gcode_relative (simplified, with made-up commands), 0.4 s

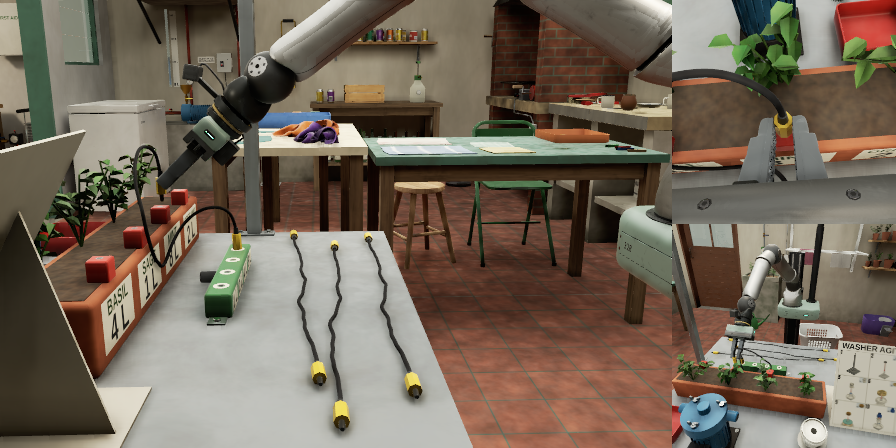R 816 -147 155, 73 0 -68, 0 -100 0, 13. Base. Camera 579 821 316, -2 -97 -24, -100 3 -1

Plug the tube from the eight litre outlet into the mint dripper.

G91 G1 X1.6 Y0.1 Z-0.1 A-0.1 B0.0 C0.1 S0.0
